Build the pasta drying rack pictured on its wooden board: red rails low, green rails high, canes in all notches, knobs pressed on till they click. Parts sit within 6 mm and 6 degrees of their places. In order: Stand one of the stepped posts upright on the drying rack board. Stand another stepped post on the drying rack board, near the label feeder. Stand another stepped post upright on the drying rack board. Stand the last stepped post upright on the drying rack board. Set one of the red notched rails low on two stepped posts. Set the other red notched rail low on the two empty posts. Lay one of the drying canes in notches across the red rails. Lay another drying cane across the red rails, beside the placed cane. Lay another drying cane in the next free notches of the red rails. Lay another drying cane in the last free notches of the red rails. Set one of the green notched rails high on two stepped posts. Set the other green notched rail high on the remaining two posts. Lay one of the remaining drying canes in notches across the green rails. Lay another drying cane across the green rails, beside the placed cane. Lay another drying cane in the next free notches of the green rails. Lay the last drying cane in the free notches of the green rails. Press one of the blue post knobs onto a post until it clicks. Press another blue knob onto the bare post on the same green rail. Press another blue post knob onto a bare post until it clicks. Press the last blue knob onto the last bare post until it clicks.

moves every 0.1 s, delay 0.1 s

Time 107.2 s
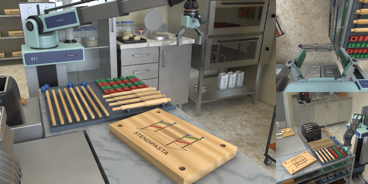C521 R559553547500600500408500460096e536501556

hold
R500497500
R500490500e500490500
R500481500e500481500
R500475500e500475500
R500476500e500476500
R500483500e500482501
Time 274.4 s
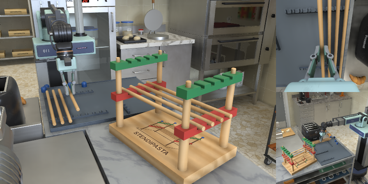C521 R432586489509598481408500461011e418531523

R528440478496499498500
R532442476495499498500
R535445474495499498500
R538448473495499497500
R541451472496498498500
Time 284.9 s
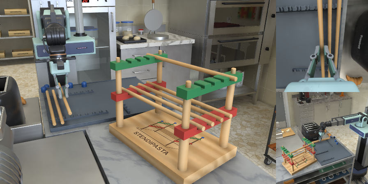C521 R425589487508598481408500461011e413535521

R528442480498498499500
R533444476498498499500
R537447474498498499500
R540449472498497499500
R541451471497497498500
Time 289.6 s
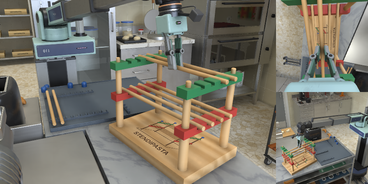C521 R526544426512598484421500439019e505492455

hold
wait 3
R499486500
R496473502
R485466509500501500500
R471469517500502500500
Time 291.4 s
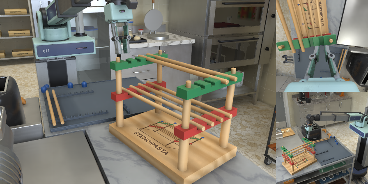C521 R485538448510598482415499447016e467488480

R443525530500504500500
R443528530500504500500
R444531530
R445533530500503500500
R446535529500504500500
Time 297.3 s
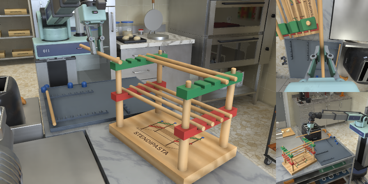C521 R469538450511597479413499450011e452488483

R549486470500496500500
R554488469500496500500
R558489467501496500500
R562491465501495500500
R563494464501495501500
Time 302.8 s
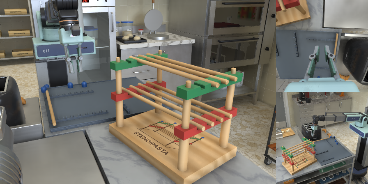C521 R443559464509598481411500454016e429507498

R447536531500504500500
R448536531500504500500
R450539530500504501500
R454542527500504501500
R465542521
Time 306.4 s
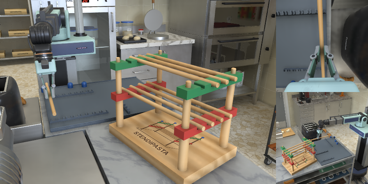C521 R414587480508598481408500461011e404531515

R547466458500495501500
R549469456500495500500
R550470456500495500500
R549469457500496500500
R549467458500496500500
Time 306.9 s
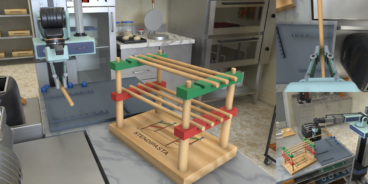C521 R433572463508598482410499455011e420518497

R548465458500496500500
R547464458500495500500
R546464457500495500500
R546465457500495501500
R546465457500496501500
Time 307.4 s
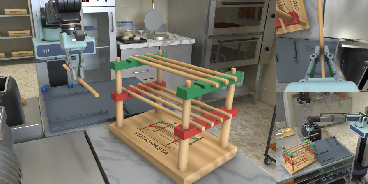C521 R453557445509598482414499450011e438505478

R548466458500496501500
R549468461500496500500
R551470465500496500500
R550473471500496500500
R551476475500497499500
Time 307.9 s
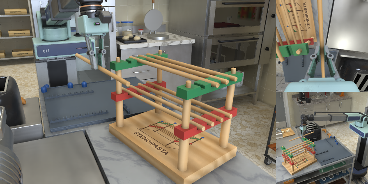C521 R473544429509598483417498445011e457492460

R552479479500497499500
R553481481500497499500
R553484484500497499500
R555489485499498498500
R554495487499498498500
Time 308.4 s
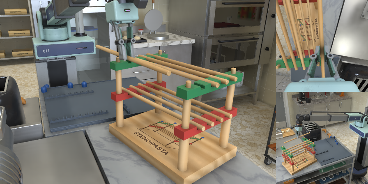C521 R494535419510598484419499441011e477484450

R547506490
R534515493
R519515496
R508509498
hold
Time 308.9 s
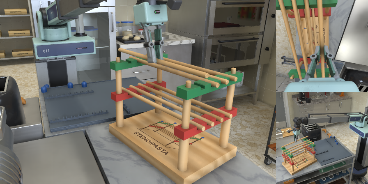C521 R512537415512598483420499439011e492486446

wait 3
R500500500
hold
hold
R500506500
R499513499500499499500
R499518499
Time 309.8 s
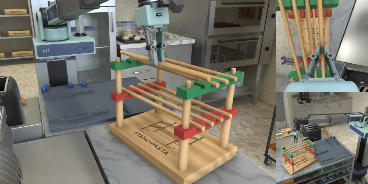C521 R512538415512598483420500439011e492487446

R499517499
R500511500
hold
hold
hold
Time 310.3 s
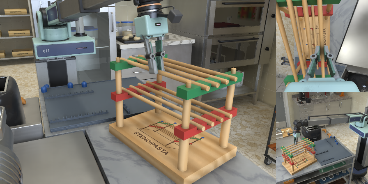C521 R512544415513598483421500439011e492492445

hold
hold
hold
R500501500500500500519
hold
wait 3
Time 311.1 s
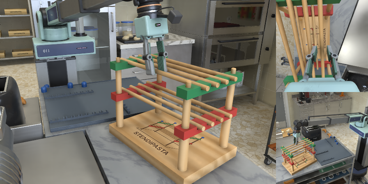C521 R512544415513598483421500439030e492493446

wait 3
R499486502
R496473506501501500500
R486465520504505498500
R475468535506509495500
R466480549509512493500
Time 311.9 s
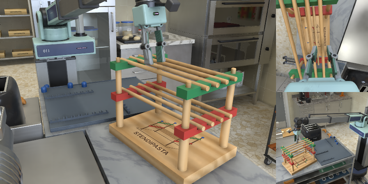C521 R510536418514598485419502441030e490487447

R461490556510514492500
R460500559511514493500
R461507557511514493500
R463512554511514494500
R466515551511514494500
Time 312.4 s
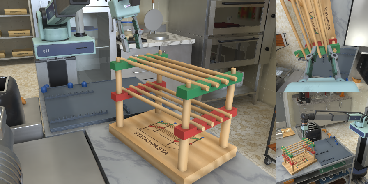C521 R494533441522597495410518459030e472483463

R467519550512514494500
R466523551513515494500
R466528552514516494500
R466532554515517494500
R467536554516517495500
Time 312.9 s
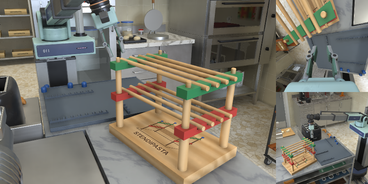C521 R480542462531595506407532484030e453492479

R467538554516518495500
R468539554517518496500
R469538554517518496500
R470536554518517496500
R471533555518517496500
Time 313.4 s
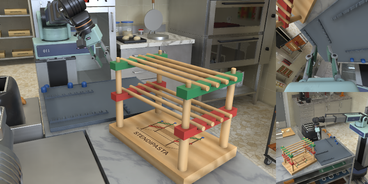C521 R467558485541589519409538516030e436509495

R471529555519517497500
R470526555519516498500
R470523556520516499500
R469520556520515499500
R469517557521515499500
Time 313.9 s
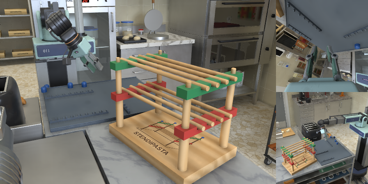C521 R454570508550581531418533547030e419524512

R468514557521515499500
R467513558521514500500
R467513559521514501500
R467516559521513501500
R467521556521512502500
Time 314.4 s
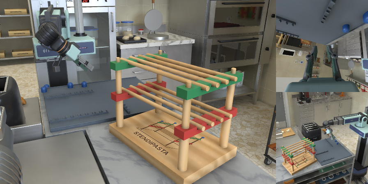C521 R441576532558569542431515571030e403534530

R474527544517509501500
R482529530512506501500
R491523516
hold
hold
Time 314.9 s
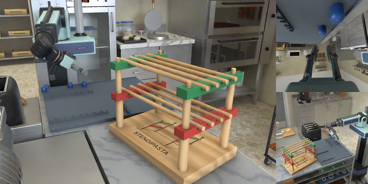C521 R432586547563561548439500579030e392547543

hold
hold
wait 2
R499510499500500500512
R498520499
R498527499
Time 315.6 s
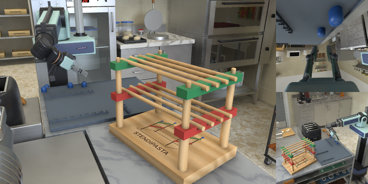C521 R432588547563561548439500579030e392548544

R498527499
R499523500
R499519500
R500512500
hold
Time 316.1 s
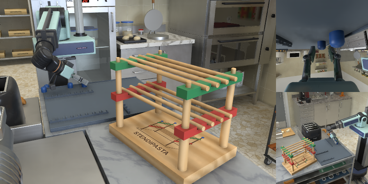C521 R432598547563561548439500579042e392556543

hold
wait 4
R500500500500500500460
R500500500500500500460
R500500500500500500460
hold
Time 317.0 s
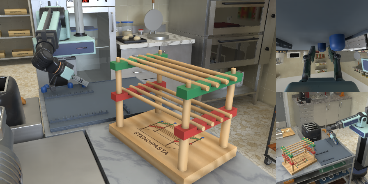C521 R432599547563561548439500579037e392557543

R500500500500500500471
hold
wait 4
R500485500
R501469498500501501500
R506452489499503502500
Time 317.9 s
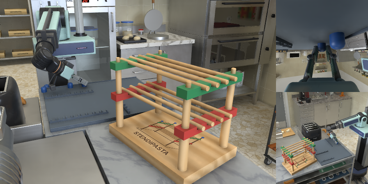C521 R432597546563561548439500579024e392557543

R513446479499505503500
R521446467499507504500
R526449459499509505500
R529453453499511505500
R531457449499513505500
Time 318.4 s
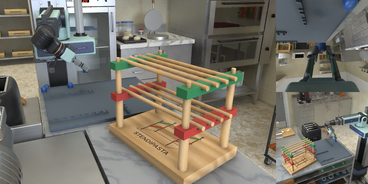C521 R438575536562566542446498584024e396538538

R533460446499514505500
R534463445498514505500
R535465445498514505500
R535466444498514504500
R535468443498515504500
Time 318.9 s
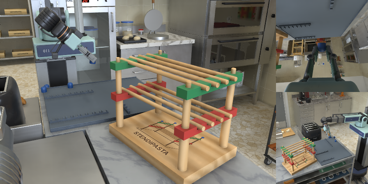C521 R452559514563572528463496593024e407522523

R535469443498515503500
R535471443498515503500
R536472442498515503500
R536474441498516502500
R537476440498516502500
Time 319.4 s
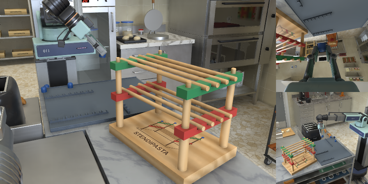C521 R466547490564576513484497599024e420509507

R537478441498516501500
R537479440497516501500
R536481439497517500500
R536482439497517500500
R534485442498516499500
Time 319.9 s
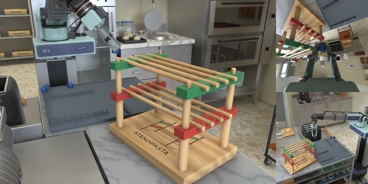C521 R482538465564577496507500600024e435499491

R532487445498514499500
R530489448498514498500
R530490447498514498500
R532490444498515497500
R533490441497515497500
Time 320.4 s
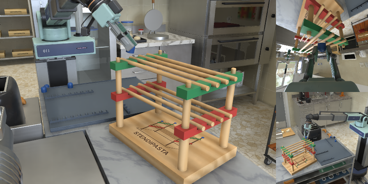C521 R495533442562576481528502596024e448495477

R535490438497516496500
R535491437497516496500
R535491436497516495500
R535492436497516495500
R535492436497516494500
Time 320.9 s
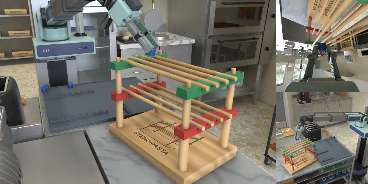C521 R509529416560571464548503588024e462493460

R535494436497515493500
R535498436496515493500
R533505439496514493500
R527515451497512494500
R518522465498508495500
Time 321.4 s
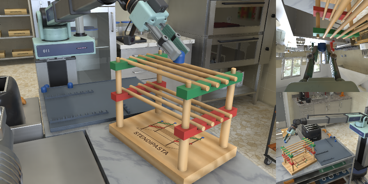C521 R523528390557564449566501575024e478495442

R509519481
R503510492499502499500
hold
R500501500
hold
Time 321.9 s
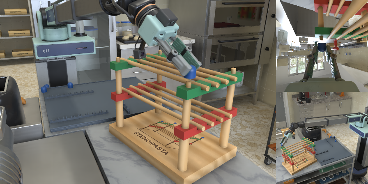C521 R527533383556561445570500571024e483502436

hold
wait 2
R499506500
R499512501
R499517500
R500517500
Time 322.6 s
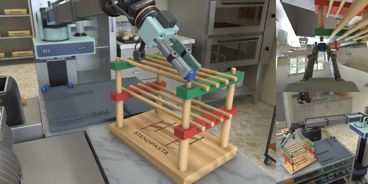C521 R527535383556561445570500571024e483503436

R500515499
R500514499
hold
R501510499
R501503499
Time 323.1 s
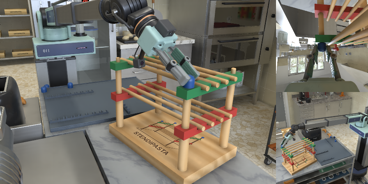C521 R526539383557560444570500571025e483508436

R500496500
R500494500
hold
hold
hold
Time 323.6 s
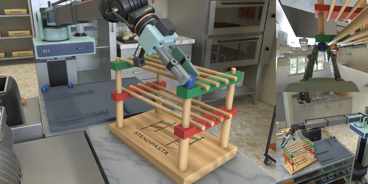C521 R527538383556561445570500571024e483506437

hold
hold
hold
R500502500
R500504500
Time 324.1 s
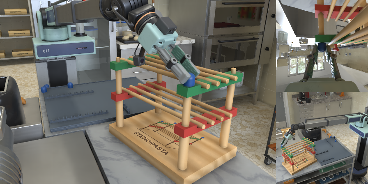C521 R527538383556561445570500571024e483506437

R500505500
hold
hold
hold
R500501500500500500517
hold
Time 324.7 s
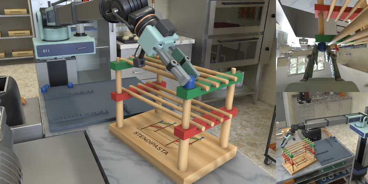C521 R527539383556561445570500571024e483507436

hold
R500500500
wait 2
R499486501
R497473503
R488465511501499500500
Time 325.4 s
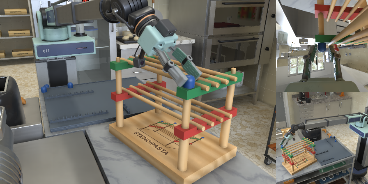C521 R527539383556561445570500571042e483506437

R477467522501497501500
R464479535502494501500
R455489544502493502500
R451498550502492502500
R450505551503492502500
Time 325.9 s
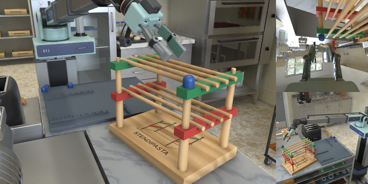C521 R516527393558563448567500575042e472496444

R449509551503491502500
R449511551502491501500
R449511551502491501500
R450512551502491501500
R452512550502491501500
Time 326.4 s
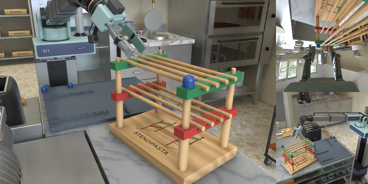C521 R495530414562566458557499582042e450497461

R453512548501492501500
R455512547501492501500
R456512546501492501500
R455513547501491501500
R454515549501491501500
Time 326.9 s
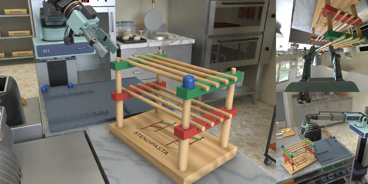C521 R476535434566567466547498588042e430501477

R452517550501491501500
R452518551500491500500
R452519551500490500500
R453520551500490500500
R453522551500490500500
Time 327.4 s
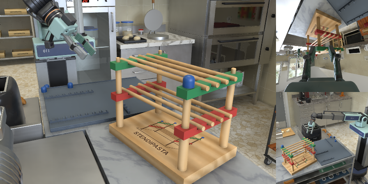C521 R456542455569568475535498594042e411507493

R453523551500491500500
R453525551500491500500
R454525550500491500500
R454526550500490500500
R454526550500490500500
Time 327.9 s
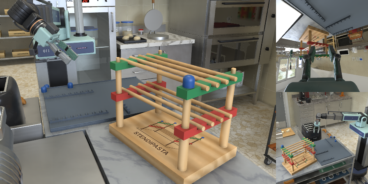C521 R437552476572567484523498597042e392516509

R454526550500490500500
R454525550500490499500
R454525550500490499500
R454525551500490498500
R454524550500490498500
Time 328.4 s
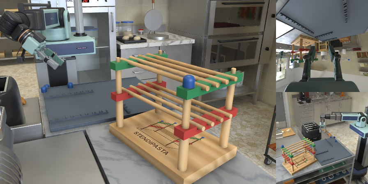C521 R418562497575566494509499600042e375526525

R455524549500490498500
R457524547500491498500
R460525544500491498500
R462528542500492498500
R465532538500492498500
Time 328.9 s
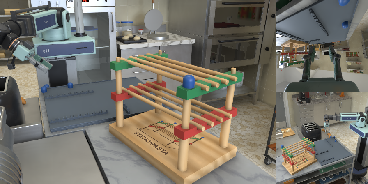C521 R399572517577563504495499600042e359535539

R472535531500494499500
R480534522500496499500
R489525512
hold
hold
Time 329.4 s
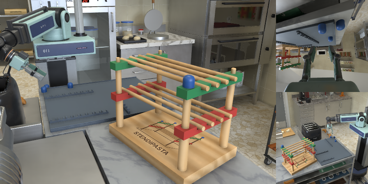C521 R389586529579561510488500599042e350547547

hold
hold
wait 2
R500510500500499500500
R499520500500499501500
R499527500
